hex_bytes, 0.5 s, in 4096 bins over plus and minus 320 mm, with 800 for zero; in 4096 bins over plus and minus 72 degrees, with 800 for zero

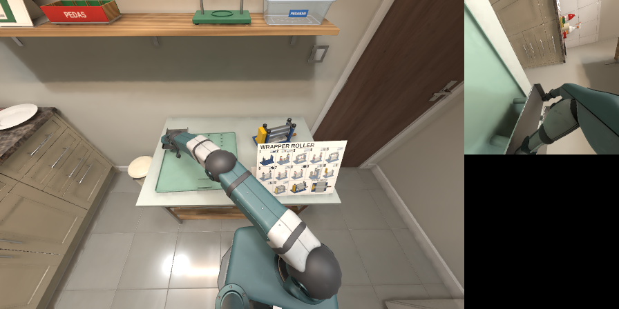R -352 708 623, 8 82 57, -98 -4 20, 66, tips 20 -11 124, 22 107 124, 6 35 76. Base. Camera 803, 0 80 60, 100 0 0

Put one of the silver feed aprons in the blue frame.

7D78037CA800800800000800800800800800800800800800800800800
